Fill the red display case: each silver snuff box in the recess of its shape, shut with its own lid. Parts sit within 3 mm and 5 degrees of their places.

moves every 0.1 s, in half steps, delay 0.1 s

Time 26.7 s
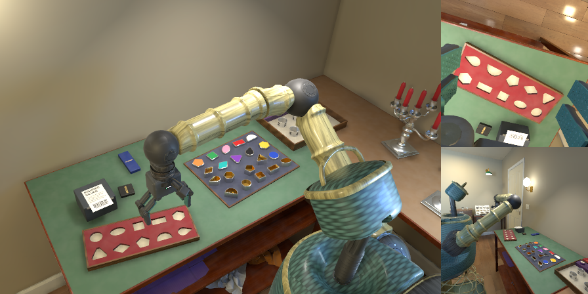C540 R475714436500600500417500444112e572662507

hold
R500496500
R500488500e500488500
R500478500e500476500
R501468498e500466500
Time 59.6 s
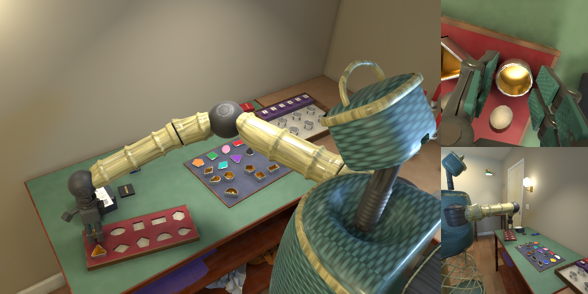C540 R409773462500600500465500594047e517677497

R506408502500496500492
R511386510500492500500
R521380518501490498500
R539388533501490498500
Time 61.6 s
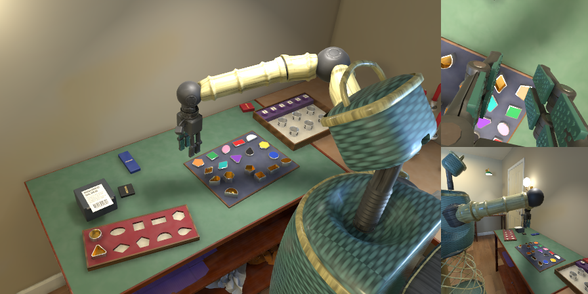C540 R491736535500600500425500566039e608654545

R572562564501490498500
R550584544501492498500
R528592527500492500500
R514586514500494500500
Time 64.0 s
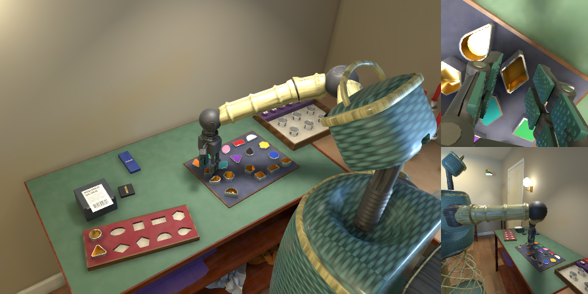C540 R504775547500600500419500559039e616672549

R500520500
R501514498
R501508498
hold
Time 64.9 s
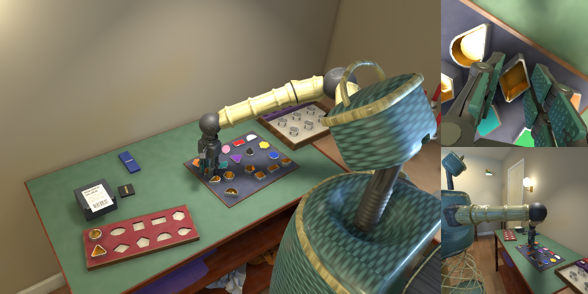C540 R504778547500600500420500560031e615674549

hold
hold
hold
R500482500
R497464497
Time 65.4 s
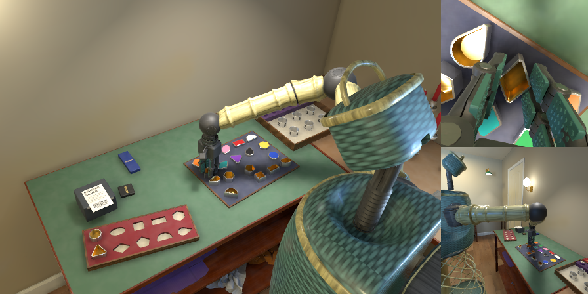C540 R505777547500600500420500560031e615673549

R483446477
R466440452500504500500
R446454425501510498500e447482494
R432472405499514497500
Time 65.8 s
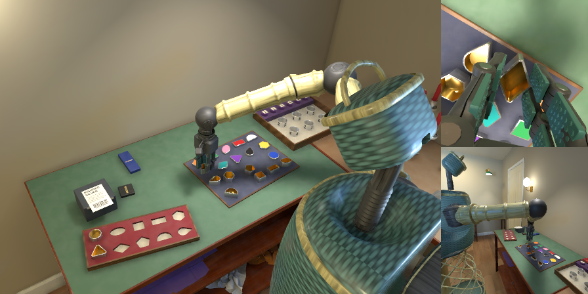C540 R497766537500600500422500563031e610668548

R427486397498518499500
R427492397500520500500
R427496397500522500500
R427498395499524502500
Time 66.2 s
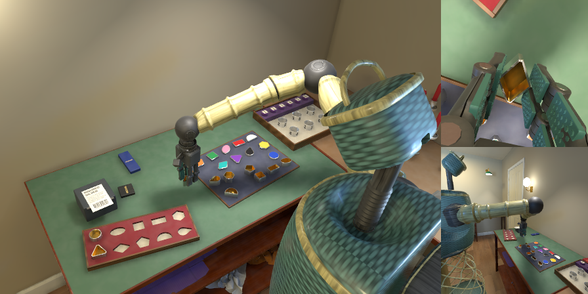C540 R481764514501600500432500574031e589665544

R427500397499524502500e408500471
R427498397500524500500e402502465
R427498397500524500500e404504461
R427500395500524500500
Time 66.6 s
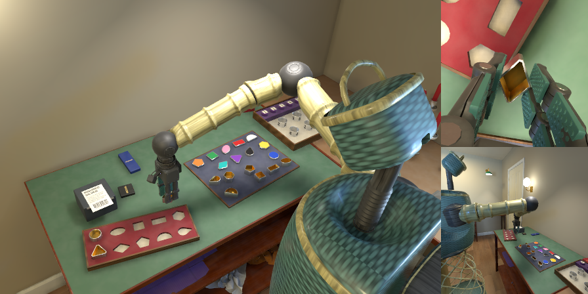C540 R465764492501600500447500585031e568665536

R429502398499522502500
R430502400499520502500
R435502409499516502500
R441504415500514500500
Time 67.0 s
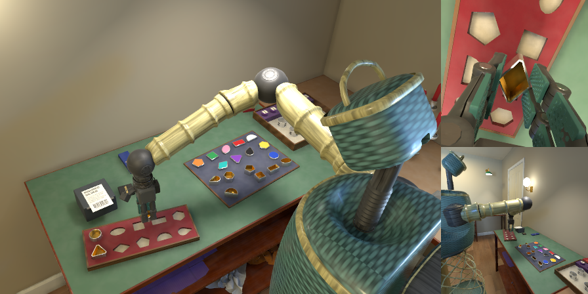C540 R449764470500600500461500592031e548666525

R451506429500510500500
R458508440499508502504
R466512452
R473514463
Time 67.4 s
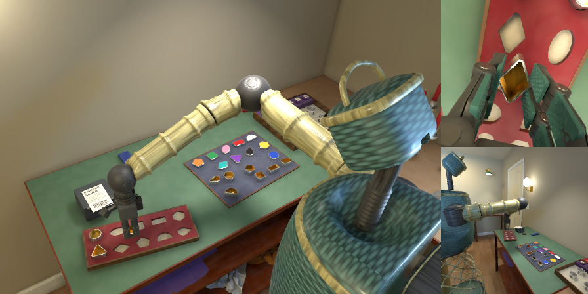C540 R439766456500600500467500594031e535668515

R483514477
R491512488
R498508495
hold
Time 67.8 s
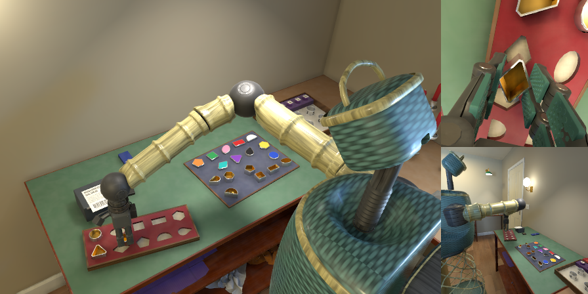C540 R437769453500600500467500594031e532670513

hold
hold
R494502498
R489504496
R485508495
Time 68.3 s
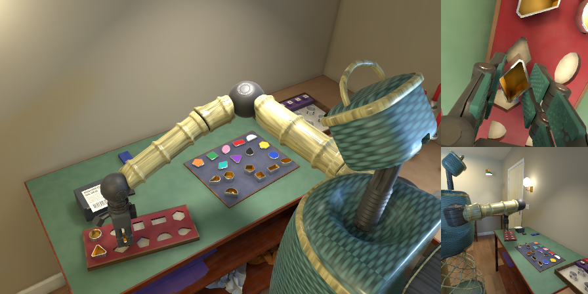C540 R436769452500600499467501594031e531670512

R483510494
R489516496
R494522498
R496520499
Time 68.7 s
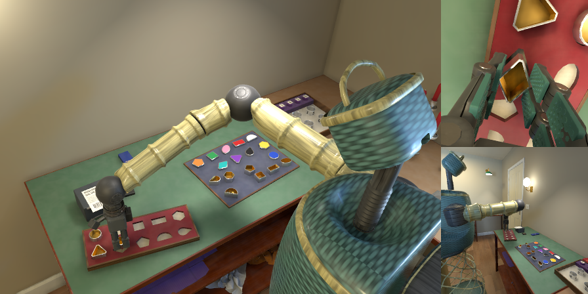C540 R433772451500600500467500594031e529673510

R498514499
R500510500
R503508499
R501508498
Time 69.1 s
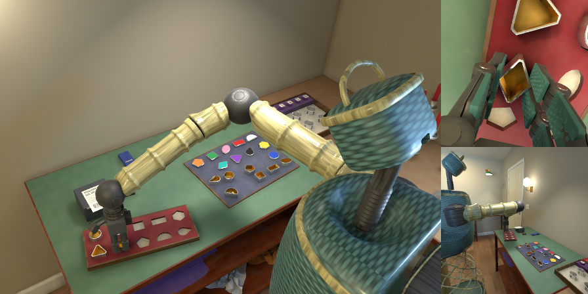C540 R433776451500600500467500594031e528675510

R500508500
R500506500
hold
hold
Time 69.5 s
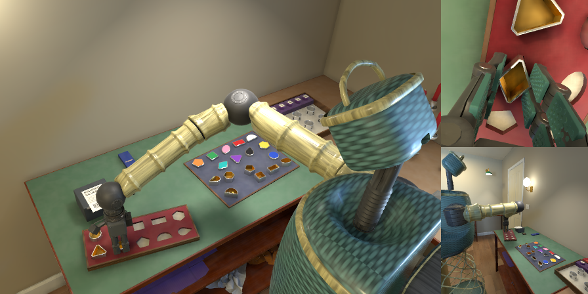C540 R433777451500600500467500594031e528675509

R500502500500500500510
R500500500500500500508
hold
hold
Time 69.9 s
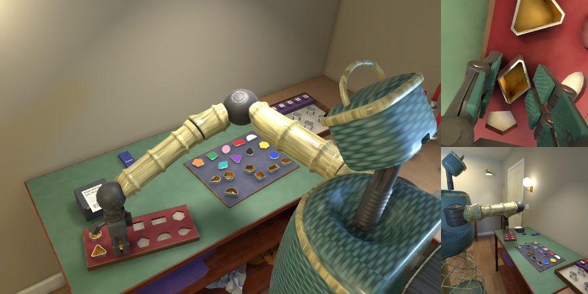C540 R433777451500600500467500594039e528675509

hold
hold
R500482500
R507464505
R534460525e535476532
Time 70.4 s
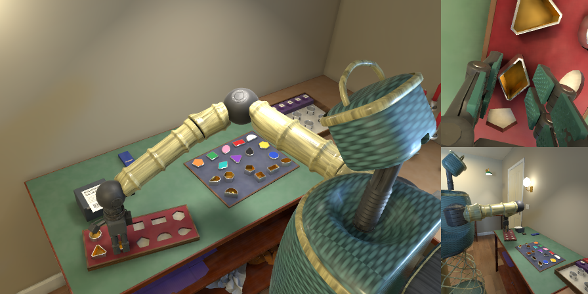C540 R433773452500600500467500594039e529673510

R564466547
R587476565500502500500
R596484575
R602492577
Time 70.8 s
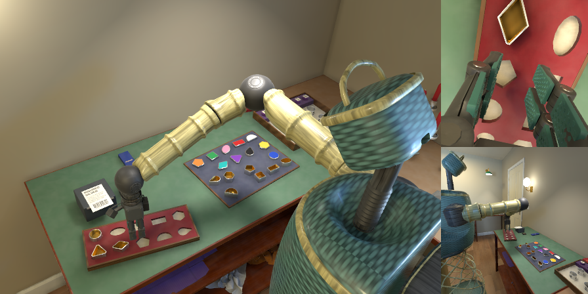C540 R451768465499600500468500595039e546666524

R604496578499502497500
R604498578e608492560
R604502578
R604502578501502498500
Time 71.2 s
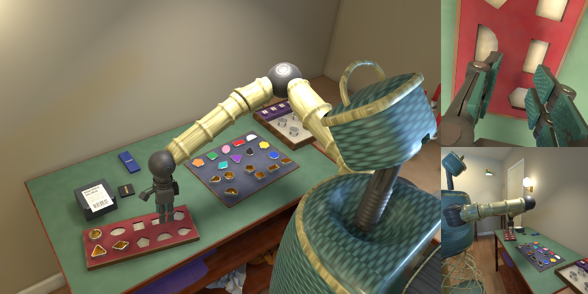C540 R473767481499600500468500595039e570664537

R604500578
R604500578501502498500
R604500578e623500532
R602500577501502498500e625504526
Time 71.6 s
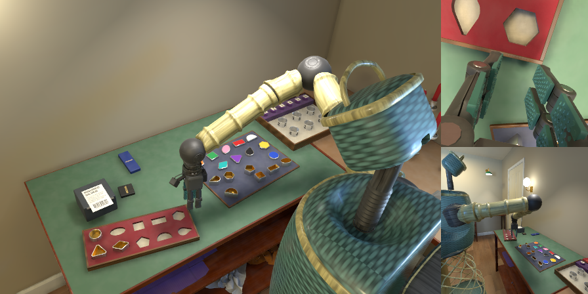C540 R496767498499600500470500595039e596662545

R602500577
R604500578501502498500
R602500577
R602500577501502498500e628512499
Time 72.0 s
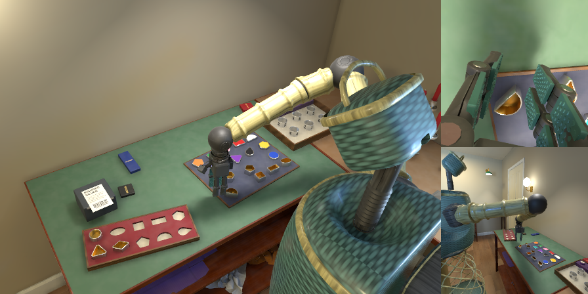C540 R519767515499600500471500596039e625662548

R602500577
R602500577501502498500
R602500577
R602500577501502498500e620522473
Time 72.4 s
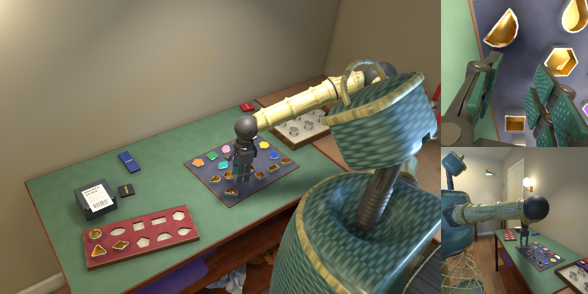C540 R542767532500600500472500596039e653665545

R602498577
R602500577
R598500576501502498500
R590502569
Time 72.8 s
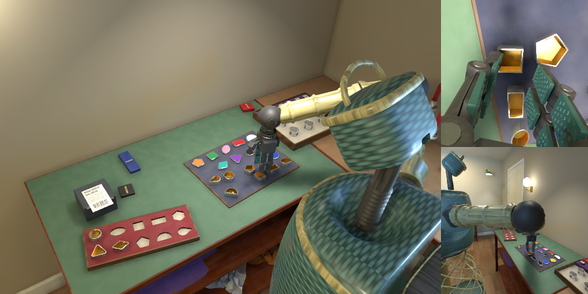C540 R564767549500600499473500596039e677671537

R582502562
R571504556
R560506547
R548506539
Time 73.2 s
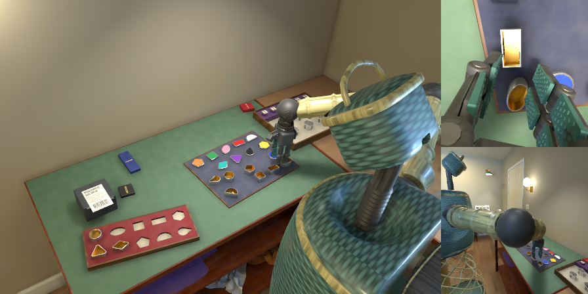C540 R581768561500600499473501596039e691676530

R539506529
R525508520
R513508511
R505506504
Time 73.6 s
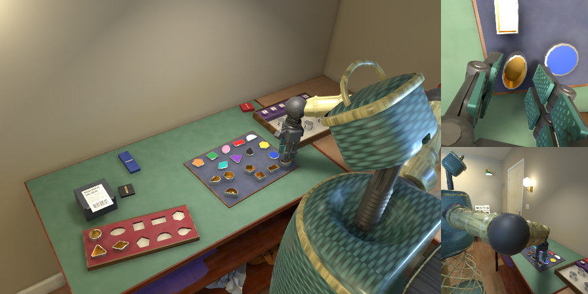C540 R587770566500600500474500596039e695677528

hold
hold
hold
R499510497
R499520497
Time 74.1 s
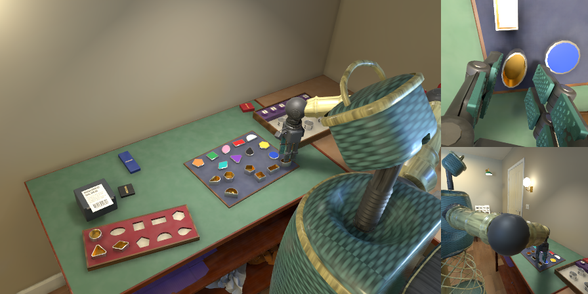C540 R587771566500600500474500596039e695678528

R501526498
R500528500
R500522500
R499514497
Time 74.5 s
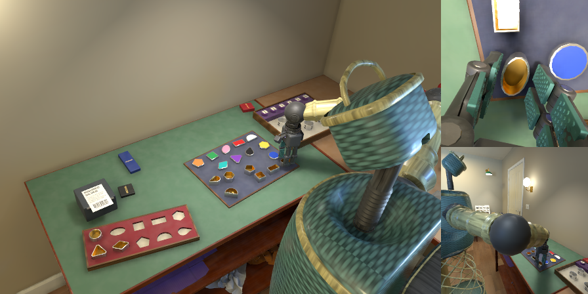C540 R587777566501600500473500596039e693678529

R499506497
Re503508499
hold
R500498500500500500483
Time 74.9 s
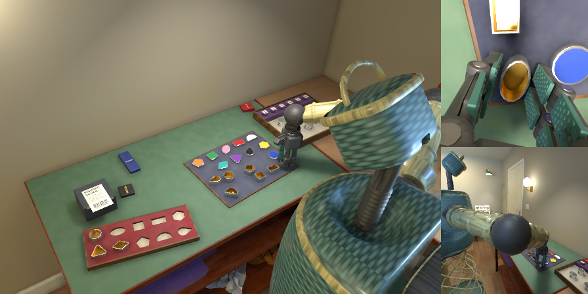C540 R587778566501600500473500596039e693679529

hold
hold
hold
hold
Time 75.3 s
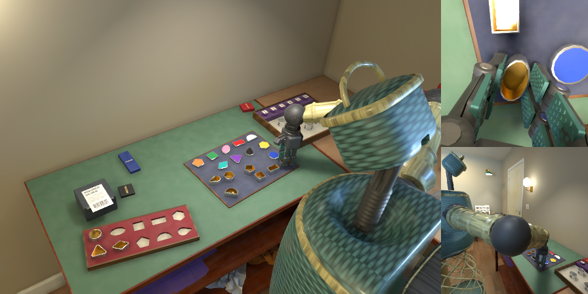C540 R587778566500600500473500596030e693679529

hold
R499482497
R495464496
R476448485
R451442470500500500500
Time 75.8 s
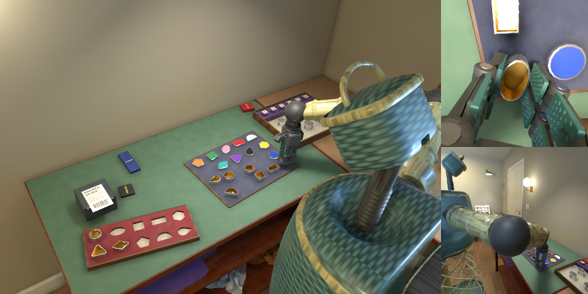C540 R585772565500600500474500596030e694678528

R423452453
R403470439500498500500
R395484432e410470544
R393492432
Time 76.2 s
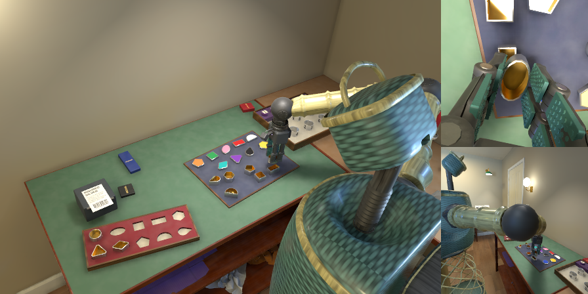C540 R566764553501600501473500596030e679670536

R393496432499498502500
R392498433
R392498433497498501500e385478531
R392500433497496501500e384484526
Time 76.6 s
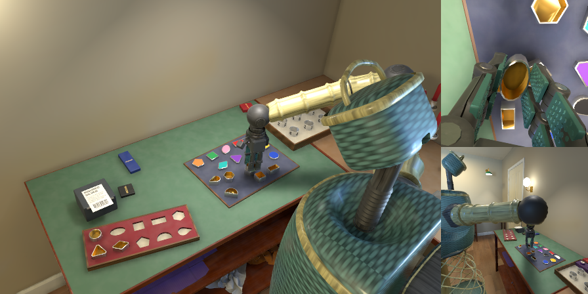C540 R542763538501600500471500596030e654664544

R392500433e380486520
R392500433500498500500e378488515
R392500433
R392500433501496503500
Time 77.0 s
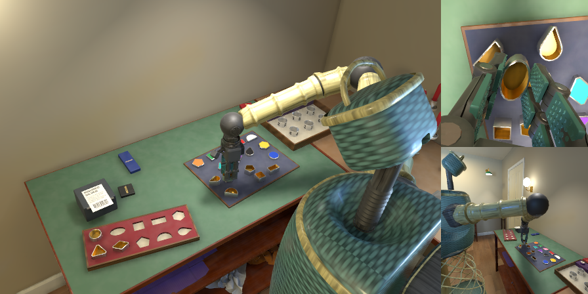C540 R518764524501600500470500595030e626661548

R392500433
R392498433499498502500e380500491
R392498433499498502500e382506485
R394500434499496502500
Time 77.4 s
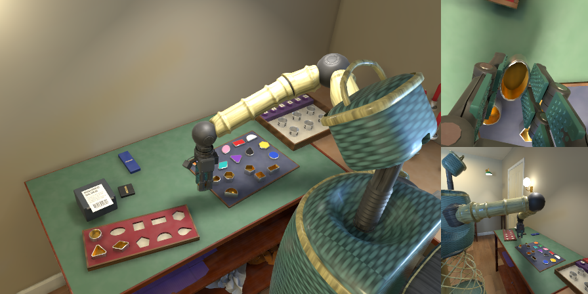C540 R494764509501600500468500595030e599660545

R394500434
R392500433
R392500433500498500500
R393498436
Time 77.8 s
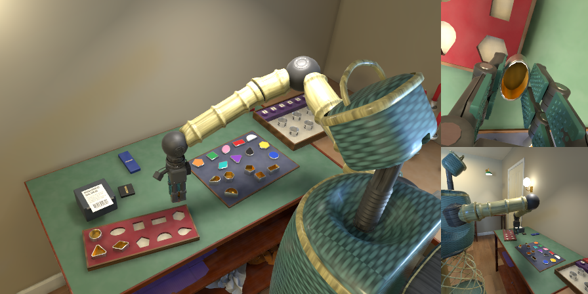C540 R471764495501600500466501594030e573661538

R395500437501498503500e399520455
R397502437501498503500e406524453
R404504442499498502500e412516449
R415504448499498502500e422516451
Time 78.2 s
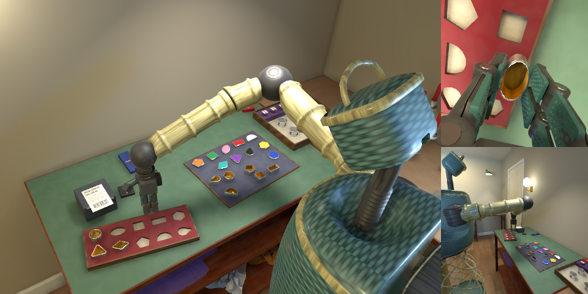C540 R448764481501600500464501593030e551665526

R426506456
R438508465
R451512472
R461516478
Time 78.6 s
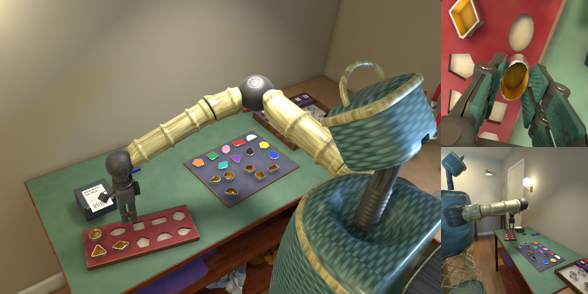C540 R434766472501600500464501593030e538669517

R477516487
R489512496
R496506499
hold
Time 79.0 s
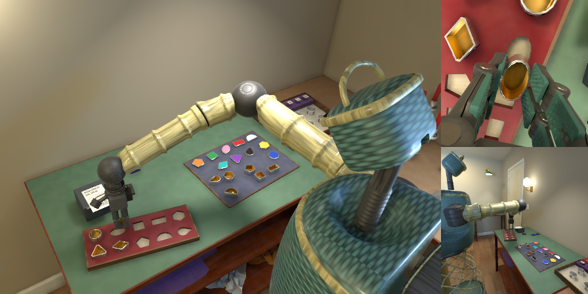C540 R430769470500600500464500593030e535671515

hold
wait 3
R502500501
hold
hold
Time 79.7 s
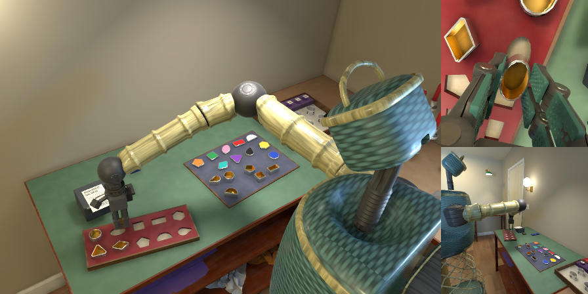C540 R431769470500600500464500593030e535671515

hold
R493502495
R488506493
R484508492
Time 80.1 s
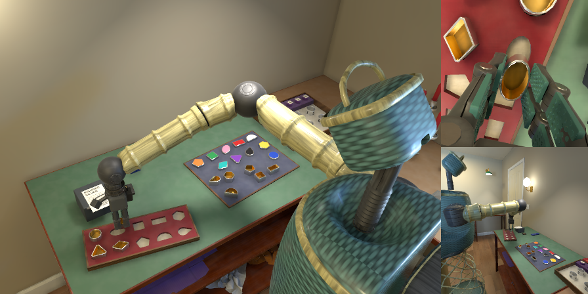C540 R430769470500600500464500593030e534671515

R485510495
R489516496
R492522497
R496518499
